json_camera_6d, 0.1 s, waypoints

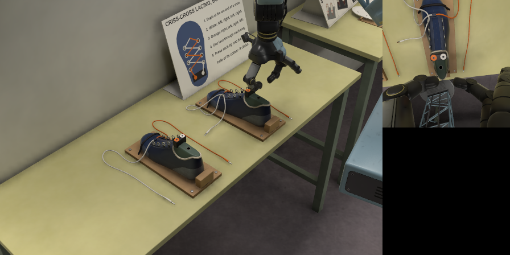R 240 -142 1624, 5 75 66, 79 -44 44, 29, tips 0 -27 157, 30 122 159, 0 25 160, -30 124 157. Base. Camera 1087, -2 -77 -63
{"arm": {"position": [0.240, -0.142, 1.624], "rotation": [-0.616, -0.492, 0.616, 0.786, -0.436, 0.438], "gripper": 0.029, "thumb": [0.000, -0.027, 0.157], "index": [0.030, 0.122, 0.159], "middle": [0.000, 0.025, 0.160], "ring": [-0.030, 0.124, 0.157]}, "base": [0.000, 0.000, 0.000]}

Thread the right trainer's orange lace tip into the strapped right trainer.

{"arm": {"position": [0.280, -0.141, 1.638], "rotation": [-0.267, -0.607, 0.749, 0.962, -0.211, 0.173], "gripper": 0.029, "thumb": [0.000, -0.028, 0.158], "index": [0.030, 0.126, 0.156], "middle": [0.000, 0.025, 0.160], "ring": [-0.030, 0.124, 0.157]}, "base": [0.000, 0.000, 0.000]}
